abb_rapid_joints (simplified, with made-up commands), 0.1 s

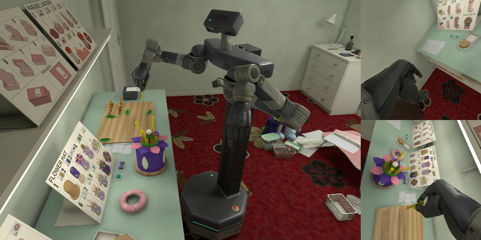R joints 37 99 -62 100 83 -90 20, 477 -92 1190, 5 -18 -98, 76 65 -8, 0, tips 15 38 124, 16 54 125, 7 45 64, -10 42 58, -21 41 52. L joints 105 91 -46 107 74 -107 43, 302 520 1219, 0 0 -100, -64 -77 0, 26, tips 15 -18 125, 15 -75 126, 6 -44 74, -10 -40 66, -22 -39 60. Torso joints 623. Base. Camera 736 1095 1730, -32 -79 -53, -93 38 0
T_ROB_R: MoveAbsJ [36.7,98.6,-61.5,100.2,82.6,-89.6,19.9], v10, fine, tool0;
T_ROB_R: g_MoveTo 0.0;
T_ROB_R: Set_thumb [14.7,37.6,124.0];
T_ROB_R: Set_index [16.3,53.9,125.4];
T_ROB_R: Set_middle [6.7,44.7,64.4];
T_ROB_R: Set_ring [-10.0,41.5,57.6];
T_ROB_R: Set_little [-21.5,40.6,52.3];
T_ROB_L: MoveAbsJ [104.5,90.9,-46.1,107.0,74.1,-106.8,42.8], v10, fine, tool0;
T_ROB_L: g_MoveTo 26.1;
T_ROB_L: Set_thumb [14.7,-18.4,124.6];
T_ROB_L: Set_index [14.8,-75.2,125.5];
T_ROB_L: Set_middle [6.4,-43.8,74.4];
T_ROB_L: Set_ring [-9.6,-39.9,65.9];
T_ROB_L: Set_little [-21.7,-39.0,59.7];
Set_torso [622.5];
Set_base [0.0,0.0,0.0];

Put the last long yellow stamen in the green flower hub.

T_ROB_R: MoveAbsJ [26.7,101.6,-62.2,96.4,84.0,-89.2,17.9], v400, fine, tool0;
T_ROB_R: g_MoveTo 0.1;
T_ROB_R: Set_thumb [15.1,45.0,121.9];
T_ROB_R: Set_index [17.2,46.5,122.8];
T_ROB_R: Set_middle [6.7,44.7,64.3];
T_ROB_R: Set_ring [-10.4,41.0,58.2];
T_ROB_R: Set_little [-21.2,40.6,52.2];
T_ROB_L: MoveAbsJ [104.6,90.8,-46.2,107.0,74.1,-106.8,42.8], v10, fine, tool0;
T_ROB_L: g_MoveTo 26.5;
T_ROB_L: Set_thumb [14.8,-18.0,124.5];
T_ROB_L: Set_index [14.7,-75.1,125.5];
T_ROB_L: Set_middle [6.4,-43.8,73.8];
T_ROB_L: Set_ring [-9.6,-39.9,65.6];
T_ROB_L: Set_little [-21.5,-39.0,59.7];
